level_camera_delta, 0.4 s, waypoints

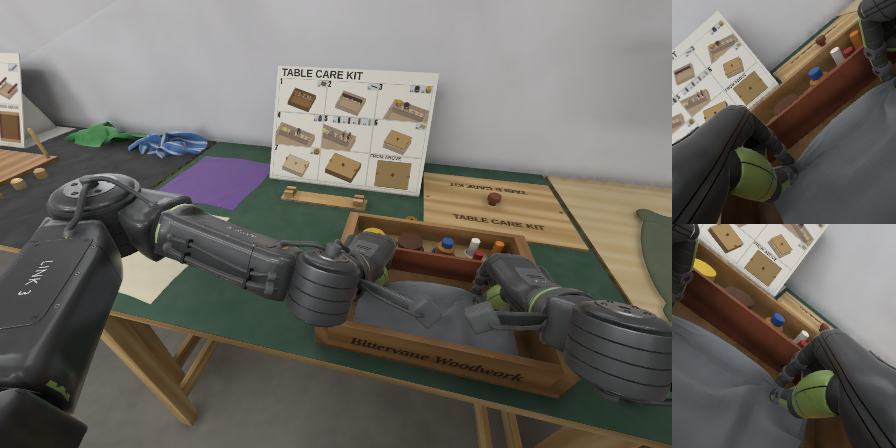R 234 386 293, -3 94 34, 12 -33 94, 0, tips 16 41 125, 17 55 125, 7 45 63, -10 43 56, -22 41 51. L 78 384 328, 19 94 28, -39 33 -86, 0, tips 15 -38 123, 17 -52 124, 6 -45 63, -10 -43 56, -22 -42 51. Base. Camera 417, 0 63 78, 100 0 0

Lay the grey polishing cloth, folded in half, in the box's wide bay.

R501503504500500500500t502531485i504474487m500500501r500500500l500500500 L501503504t503474488i505524487m500500500r500501500l500500500 B500500500
